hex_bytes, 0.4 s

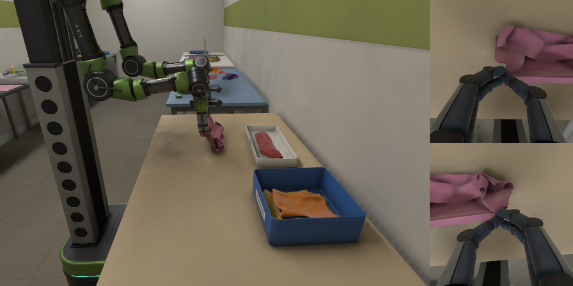R -46 414 1070, 7 100 0, 1 0 -100, 0, tips 0 -6 145, 12 3 146, -12 5 146. L -44 414 1301, 7 100 0, -1 0 -100, 0, tips 0 6 145, 12 -3 145, -12 -4 146. Base. Camera 524, 0 40 91, 100 0 0

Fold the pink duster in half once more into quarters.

7AA7DA51A7F68F3846FFF8008008008008008008008008007767D950D80E8F374BFEE800800800800800800800800800800800800
